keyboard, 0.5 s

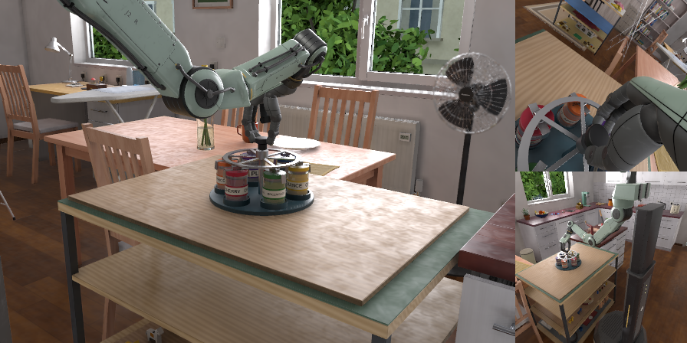R 16 277 1308, 0 100 0, -75 0 67, 31, tips 21 30 148, 31 81 149, 8 80 149, -13 48 76. Base. Camera 457, 0 27 96, 100 -1 0

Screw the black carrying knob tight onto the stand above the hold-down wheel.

> f1 e34 x15 thumb -1 -8 3 index 0 4 2 middle 1 3 3 ring 0 1 -4
